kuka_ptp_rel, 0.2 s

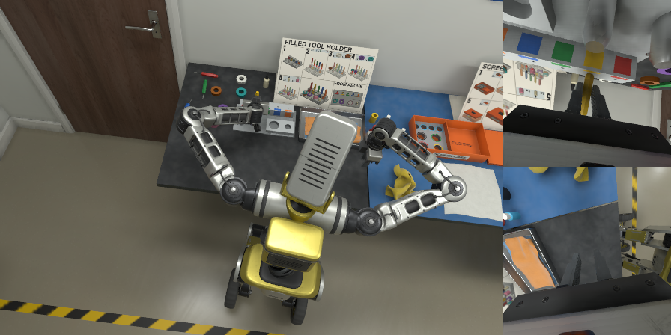R joints 110 59 -84 123 111 -103 -30, 337 -221 182, 0 0 -100, -99 -11 0, 25. L joints 108 48 -125 107 -148 53 -85, 598 252 84, 82 10 -56, -11 99 1, 17. Torso joints 305. Base. Camera -487 112 1387, 49 6 -87, 22 -97 6

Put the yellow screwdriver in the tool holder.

L: PTP_REL {A1 -0.05, A2 -0.15, A3 -0.06, A4 -0.20, A5 0.23, A6 -0.05, A7 -0.18}
L: GRIP(0.2)
